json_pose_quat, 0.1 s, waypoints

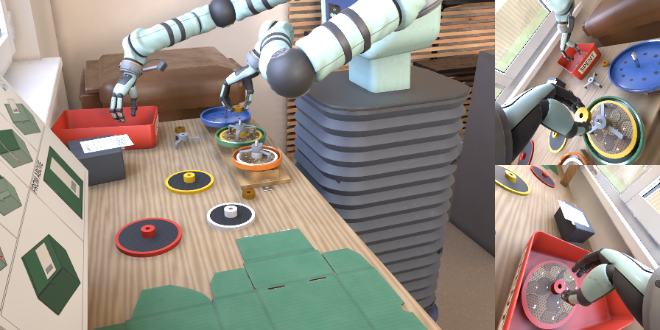R 618 -241 71, -1 0 -100, 72 69 0, 36, tips 13 15 104, 20 63 105, 5 63 105. L 348 -51 126, 0 0 -100, -94 33 0, 23, tips 13 -21 104, 20 -57 105, 6 -56 105. Base. Camera 671 1127 529, -25 -87 -42, -96 29 -2
{"right": {"position": [0.618, -0.241, 0.071], "rotation": [0.003, -0.394, -0.919, 0.001], "gripper": 0.036, "thumb": [0.013, 0.015, 0.104], "index": [0.020, 0.063, 0.105], "middle": [0.005, 0.063, 0.105]}, "left": {"position": [0.348, -0.051, 0.126], "rotation": [0.001, 0.578, -0.816, -0.001], "gripper": 0.023, "thumb": [0.013, -0.021, 0.104], "index": [0.020, -0.057, 0.105], "middle": [0.006, -0.056, 0.105]}, "base": [0.000, 0.000, 0.000]}

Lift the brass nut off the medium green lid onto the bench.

{"right": {"position": [0.618, -0.240, 0.071], "rotation": [0.001, -0.387, -0.922, 0.002]}, "left": {"position": [0.406, -0.008, 0.109], "rotation": [0.000, 0.458, -0.889, 0.002], "gripper": 0.007, "thumb": [0.014, -0.042, 0.097], "index": [0.019, -0.046, 0.102], "middle": [0.006, -0.048, 0.102]}}
